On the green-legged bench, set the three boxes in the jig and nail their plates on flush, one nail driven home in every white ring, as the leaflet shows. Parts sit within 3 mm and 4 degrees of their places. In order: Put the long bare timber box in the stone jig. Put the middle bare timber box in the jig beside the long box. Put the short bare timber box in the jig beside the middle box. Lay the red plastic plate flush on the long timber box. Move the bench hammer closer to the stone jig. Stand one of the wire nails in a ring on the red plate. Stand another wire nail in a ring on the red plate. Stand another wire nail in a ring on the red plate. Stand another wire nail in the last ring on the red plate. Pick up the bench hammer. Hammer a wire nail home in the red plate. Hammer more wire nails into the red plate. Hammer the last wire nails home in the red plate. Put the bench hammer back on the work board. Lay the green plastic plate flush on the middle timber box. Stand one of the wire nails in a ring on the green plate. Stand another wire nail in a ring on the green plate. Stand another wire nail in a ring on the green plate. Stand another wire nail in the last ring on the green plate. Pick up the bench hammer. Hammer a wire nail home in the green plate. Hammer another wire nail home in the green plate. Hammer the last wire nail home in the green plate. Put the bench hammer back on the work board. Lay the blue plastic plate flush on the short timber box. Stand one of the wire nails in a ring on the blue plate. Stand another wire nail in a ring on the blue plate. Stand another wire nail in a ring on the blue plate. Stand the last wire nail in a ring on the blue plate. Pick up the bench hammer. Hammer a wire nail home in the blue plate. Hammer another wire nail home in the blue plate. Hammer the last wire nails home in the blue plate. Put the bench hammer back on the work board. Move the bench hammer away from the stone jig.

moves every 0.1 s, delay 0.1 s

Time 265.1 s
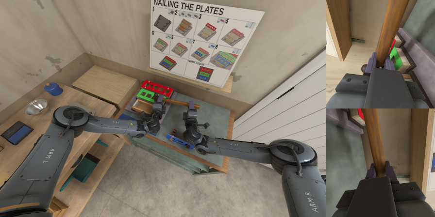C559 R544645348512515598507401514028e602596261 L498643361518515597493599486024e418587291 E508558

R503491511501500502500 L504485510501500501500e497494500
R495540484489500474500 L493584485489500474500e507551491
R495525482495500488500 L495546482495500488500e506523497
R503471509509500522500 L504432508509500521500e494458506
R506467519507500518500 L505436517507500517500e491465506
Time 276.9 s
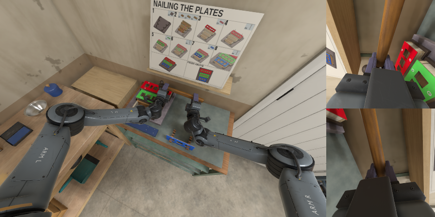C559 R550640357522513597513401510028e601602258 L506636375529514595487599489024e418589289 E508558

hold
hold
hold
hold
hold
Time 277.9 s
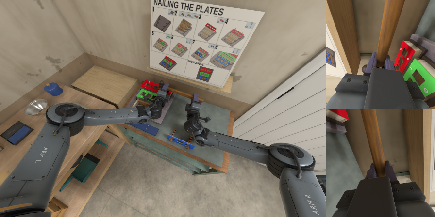C559 R550641357522513597513401510028e600597261 L506637375529514595487599489024e418588290 E508558

Re496476511
Re496478509
hold
hold
R501494505504501507500 L501479506504500506500
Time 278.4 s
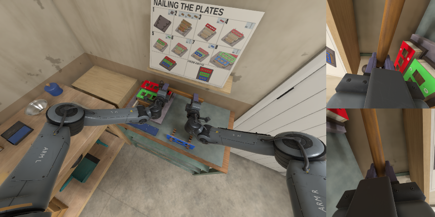C559 R550641357522513597513401510028e599588264 L506637375529514595487599489024e418588289 E508558

R500493508506501510500 L501473508506500509500
R495520496495501492500 L495535497495499491500
R492545481485500475500 L490592483486499474500e505555487
R497512491498500496500 L498520491498500495500e503509499
R506462516514500523500e507492499 L508421513513500524500e498450511
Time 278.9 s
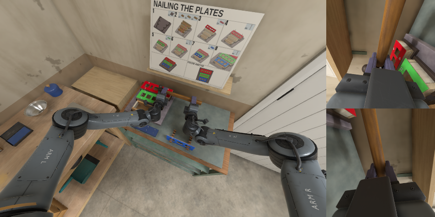C559 R548649354524516596503401516029e595591265 L504649373531514594500599485025e419594288 E508558

R503482513504500508500e505496498 L504466511504500506500e497482505
R495534489487500478500 L494574490487500477500e503548488
R495528482492500487500 L494554482491500487500e501531493
R503474505511500519500 L505438502510500518500e497460509
R506472516508500514500 L506446514507500513500e497468508
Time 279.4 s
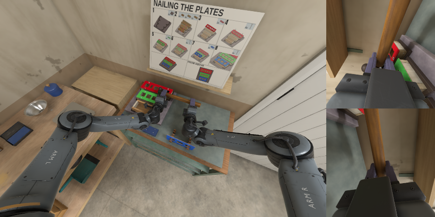C559 R548649354524516596505401515029e595591266 L504649373530515594496599485024e420596288 E508558

R498519499491500485500 L498547500491500483500e501534491
R495532484490500483500 L494566485490500482500e504540491
R501486497507500513500 L503462495507500512500e500474507
R505472513 L506444510508500515500
R500511503494500489500 L500530503494500487500
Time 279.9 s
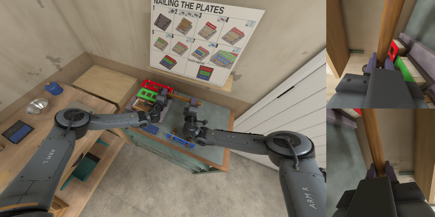C559 R549646355523514596513401511029e597589266 L505642374529515595487598488024e419590291 E508558

R495530487490500482500 L494566488490500481500e504541490
R500491496505500510500 L501473494505500509500e501479506
R505471512510500517500 L506442509508500518500
R501507504496500492500 L501520504496500490500
R496530487489500480500 L494569488489500479500e503544489
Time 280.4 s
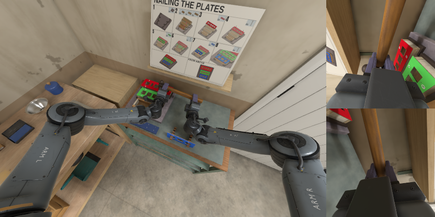C559 R549642357523512597518402508029e597589265 L506636375528514595483598491024e419587290 E508558

R500500488499500499500 L498502488499500498500e501498502
R506469507507500513500 L504450505506500514500e496466509
R508474514 L506454513506500508500
R504490507502500503500 L502483507
R500501497
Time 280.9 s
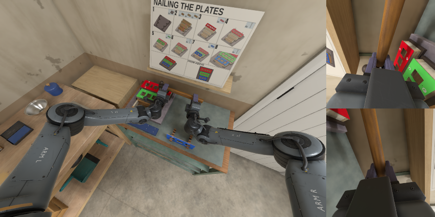C559 R550640357522513597513401510028e599589263 L506636375529514595487599489024e418588289 E508558

hold
hold
hold
hold
hold
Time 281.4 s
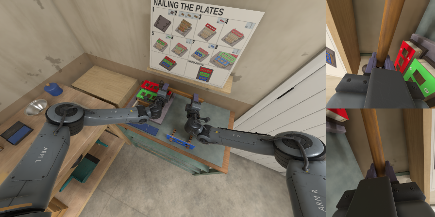C559 R550641357522513597513401510028e599588264 L506637375529514595487599489024e418588289 E508558

hold
hold
R501493506504500507500 L501478507504500506500
R500493508506500510500 L501473508506500509500
R494521495495500491500 L495537496495499490500e504522496
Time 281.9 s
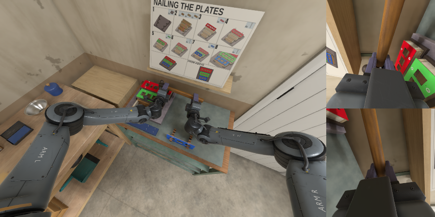C559 R550639358522510597520402506028e598589264 L506631376529513595480598493024e418584290 E508558

R491546481485500475500 L489593483486499473500e506556487
R497512492497500496500 L498521491498500494500e503512498
R506466513512500521500 L508430510511500521500e498456511
R503489508502500503500 L503482508501500503500e497491502
R495531490488500480500 L494568491487500480500e500544488
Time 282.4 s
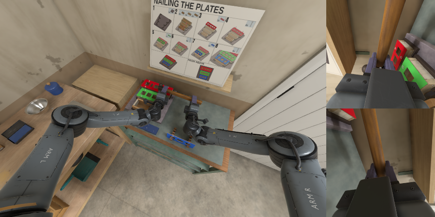C559 R550641358522511597518402507029e597590264 L506634376529511595484599493025e419590289 E508558

R497513490497500496500 L497521489496500496500e500511498
R505469508512500521500 L506429506511500520500e498455512
R502488509503500504500 L502479508502500503500e498490503
R496529492488500479500 L494568494489500478500e503546488
R497518485493500489500 L495540486494500488500e501525494
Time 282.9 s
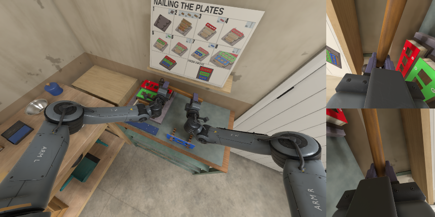C558 R549643358523512597514401509029e597590264 L505638376529514595487599489025e418589289 E508558

R506477499506500511500 L503455499506500510500e495472507
R509469512507500511500 L506447511506500511500e494469507
R506483512 L504472512
hold
hold
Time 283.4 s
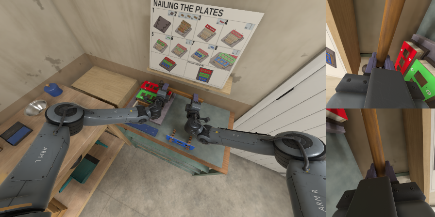C558 R550640357522512597513401510028e599588263 L506636375529514595487599489024e418588289 E508558

R501500499
hold
hold
L499498501500499500500
L499499500
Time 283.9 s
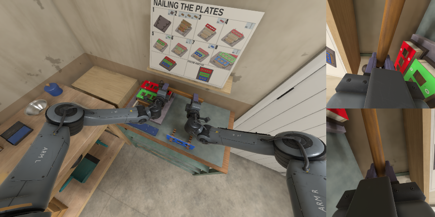C559 R550641357522513597513401510028e599588264 L506636375530514594487599489024e418588289 E508558

hold
R501498502501500502500 L499495503501500500500
R502493507504500507500 L501479506504500506500
R501494509506500509500 L502475507506499508500
R497522496495500491500 L496539496495499490500e505523496
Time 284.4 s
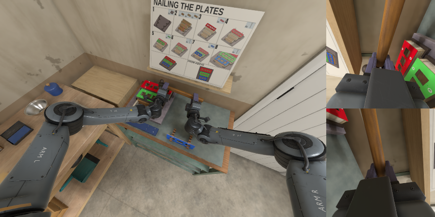C559 R550640358521511597518402508028e599589264 L506633376529513595482598491024e418586290 E508558

R492546482485500475500 L490594483485499474500e505556487
R497511492497500495500 L498521491497500494500e502512498
R506466513512500521500 L507428511511501520500e498456512
R503489509502500504500 L503480508503500503500e500490503
R496532489488500479500 L494571490488500479500e502545488
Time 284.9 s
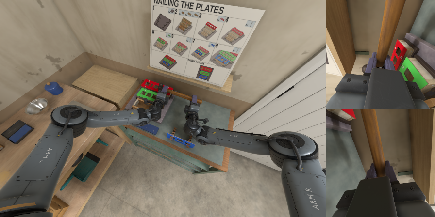C559 R549643357521512597517402508028e598590265 L506636375528513595484598491024e419587290 E508558

R497519483493500489500 L495540484493500489500e499523494
R505475500506500512500 L503454500506500510500e494472506
R508468514507500512500 L506446512506500511500e494470507
R505483511 L504473511
L499497500
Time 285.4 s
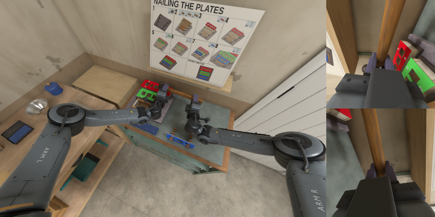C559 R550641357522513597513401510028e599589263 L506636375529514595487599489024e418588289 E508558

hold
hold
R502497504
hold
hold
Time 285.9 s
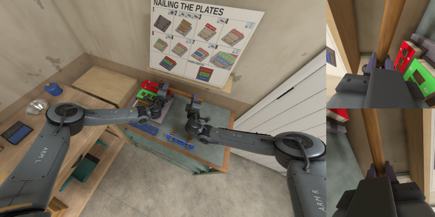C559 R550641357522513597513401510028e599588264 L506636375529514595488599489024e418588289 E508558

hold
hold
R495499504 L494498504
R488499507 L486498507500499500500
R475500512 L473499512
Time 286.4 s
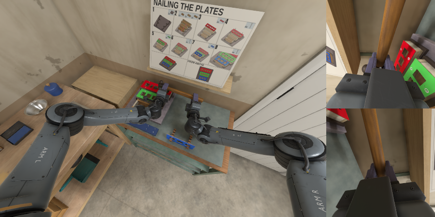C559 R548641358522513597513401510028e597589264 L504637376529514595488599489024e416588289 E508558

R465500517 L464499517
R459499520 L458499520500499499500e478495495
R459499520501499501500 L457498520e480494496
R464499517 L463498517e482495495
R471499513500499501500 L470499514
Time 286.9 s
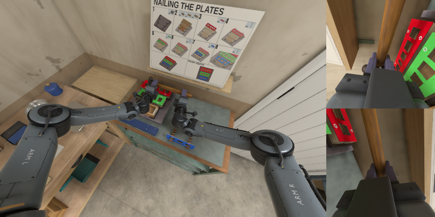C559 R531641366521513597513401510028e585596268 L486636384528514595488599489024e407586287 E508558

R481500509 L479499510
R489499506 L487498506
R495499503 L494498504
L498499502
L499499501
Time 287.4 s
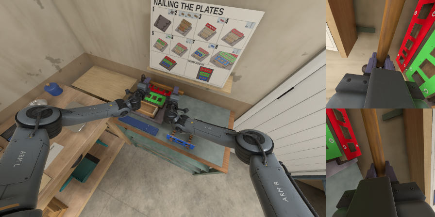C559 R521640371521513597513401510028e576599270 L476636388528515595488599488024e402585285 E508558

hold
hold
R501487504503501506500 L501476505504499505500
R500481504505501508500 L501467506505500507500
R495509494496501492500 L496525496495500491500e500513498
R492537483487500478500 L491580485487500477500e505544493
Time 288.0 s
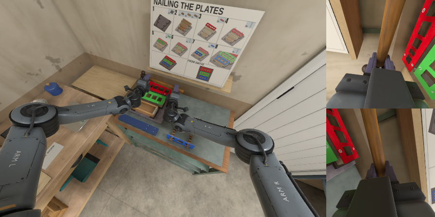C559 R521636372521511597519402507028e575598270 L477629389527513595482598492024e401581285 E508558

R498509494499500498500 L500513493499500497500e502507500
R506468515512500522500 L508426512512500521500e498457508
R502489511503500505500 L504478509502500504500e499488502
R494535489488500477500 L494577489488500477500e506547492
R495525484494500490500 L497546484494501489500e503526497
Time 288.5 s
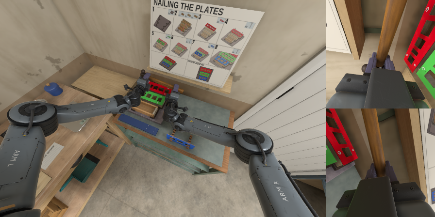C558 R520641371522514596508401512029e573601269 L475639389528515595492599487025e403592283 E508558

R504472507511500522500 L508432505511501521500e496460507
R504470517508499515500 L507443514507500515500e496468506
R497517500493500485500 L498544499492500484500e504529496
R494538482489500480500 L494577481489500479500e506544494
R500495494504500509500 L503480492504500508500e500487504
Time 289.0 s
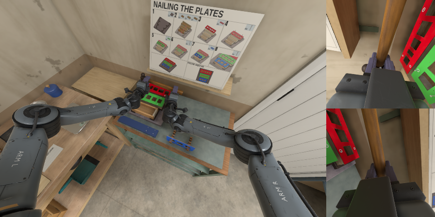C558 R519645369523516596502401516029e573601269 L474647387529517594499599483024e403592283 E508558

R506463517512500522500 L509426514510500523500e496456508
R501495511500500499500 L503496510499500497500e501502500
R494539486487500476500 L494583486487500475500e507550492
R496517485497500495500 L499528483497501494500e501514498
R505465511513500524500 L508422508513501523500e496454509
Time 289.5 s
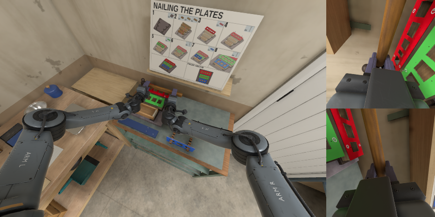C558 R519646369524516596501401516029e572601269 L474649387529517594500598483025e403593283 E508558

R504477516506499510500 L506457514505500509500e498478505
R496527494489500480500 L495565495489500478500e506542494
R495533481491500484500 L495565481491500483500
R502483500508500516500 L505454497508500515500e497472505
R506466518510500519500 L507432514509500519500e495460507
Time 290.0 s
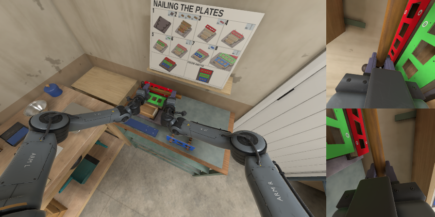C559 R519647368523516596503401515028e572601270 L475648386530515594499599484025e403592284 E508558

R499505507496500492500 L500518506496500490500e502516498
R494538484488500477500 L493582484488500477500e506549492
R499506489501500502500 L501504488501500501500e501500500
R506462515513500524500 L508422512511500524500e495452508
R503485514503500505500 L504475513502500503500e499490503
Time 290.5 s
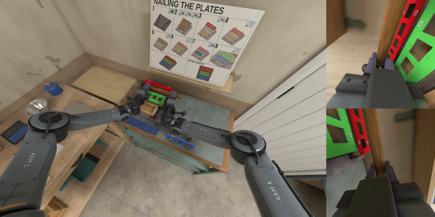C559 R520643369522513597513401510028e574599271 L475639387527514595488599489024e402583287 E508558

R495534489487500477500 L494577490487500476500e506547492
R496526482493500489500 L496547482493501489500e502524496
R504471506511500521500 L506432504511501520500e495458507
R506470518508500515500 L506443515508500514500
R498516501492500485500 L497543501493500483500e505531496
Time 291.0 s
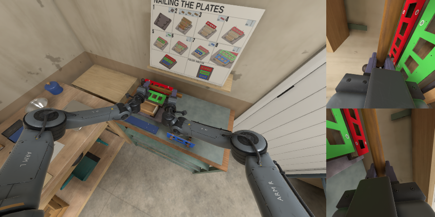C559 R520643370521512597515402509029e573600271 L476638387528515595484598489024e403584287 E508558

R495537482489500480500 L493576482489500479500
R500495494505500509500 L502478492504500508500
R506463517512500522500 L507426514510499523500e495456508
R502494510500500499500e501496501 L503494510500500497500e502500501
R495538486487500476500 L493583487487500475500e507550491
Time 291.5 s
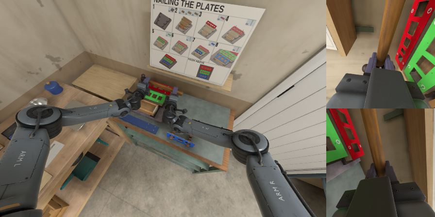C559 R520640371521511597519402507029e574599270 L476633389527514595482598491024e402582286 E508558

R498522480493500489500 L496544481494500488500e502524495
R506477500506500512500 L504457500506500511500e495473505
R508469515506500511500 L505449512506499512500
R505483512 L503472512
R501499500501500501500
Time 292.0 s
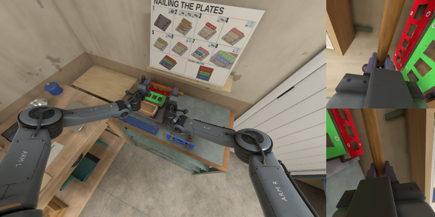C559 R521641370522513597512401510028e575598270 L476637388528515595488599488024e402585285 E508558

L498501496
hold
hold
hold
hold
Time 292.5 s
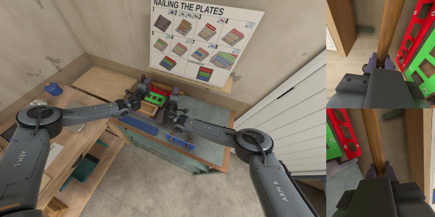C559 R521640371521512597512401510028e575598270 L476637388528514595488599489024e402585285 E508558

hold
hold
R500490508505500509500 L501473507505499508500
R499488511507499513500 L501463508507499512500
R495517498496499494500 L495527497497499492500e503516498
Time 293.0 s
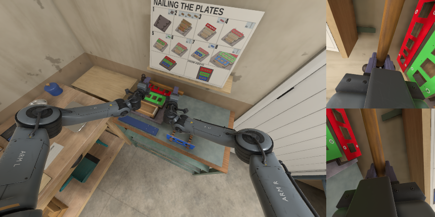C559 R521639371520511597517402507028e575598270 L476633389527513595483598491024e402583285 E508558

R492550480484500472500 L489601481485499471500e508558491
R496524486493500489500 L496546486494500488500e504525497
R505468511512500521500 L508428510511500520500e497458509
R504470517509500515500 L506443515507499514500
R497520497492500485500 L497547497492500484500e504531495
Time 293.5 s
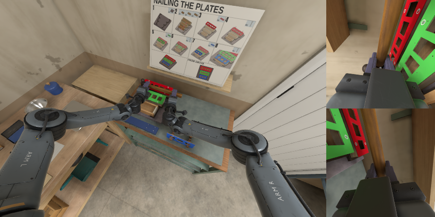C559 R520640372520510597520402506028e574599270 L476632389526512596482598492025e402582286 E508558

R494538480488500480500 L493577481489501479500
R501493495504500509500 L503478493504500508500e499487504
R506462518512500522500 L508425514510499522500e495455508
R501495510500500499500 L503496509499500496500e501502500
R494539485487500476500 L493584486487500475500e507550491
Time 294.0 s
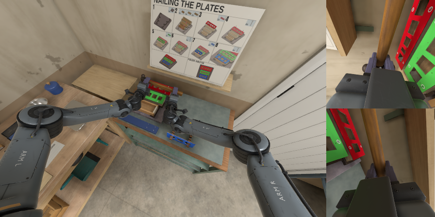C559 R520641372520511597520402507029e574599270 L476633389525513596481598492024e403582286 E508558

R497516485497500495500 L498526484498501495500e502513499
R505466510512500522500 L507425508512501522500e494456508
R503482514504500507500 L503468512503499505500e498485504
R496530493489500479500 L494569494489499477500e507544492
R497524485494500489500 L496546485494500488500e504526497
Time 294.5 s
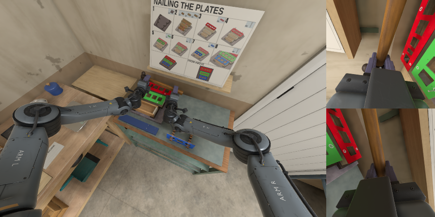C558 R520644371521513597509401512029e572601268 L475642389527515595492599487025e404593283 E508558

R505474504510500520500 L506437502510500519500e495461506
R504477513506500512500 L505456511505500511500e496477505
R497521498491500483500 L496552499491500481500e504536493
R496528484491500483500 L494562485491500481500e504537493
R504488493504500507500 L503475492504500506500e497483503
